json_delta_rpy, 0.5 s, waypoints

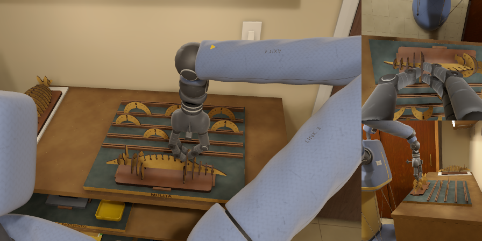R 588 -191 136, -1 9 -100, 1 100 9, 0, tips 0 -11 175, 15 9 177, -15 9 177. Base. Camera -147 -307 905, 75 14 -65, 14 -99 -4

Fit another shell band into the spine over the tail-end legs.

{"arm": {"position": {"x": -0.2, "y": -0.3, "z": -6.0}, "thumb": {"thumb_x": 0.0, "thumb_y": -1.2, "thumb_z": 0.1}, "index": {"index_x": 0.0, "index_y": 1.1, "index_z": 0.0}, "middle": {"middle_x": 0.0, "middle_y": 1.1, "middle_z": -0.1}}, "base": {"forward": 0.0, "left": -0.1, "turn_left": 0.0}}
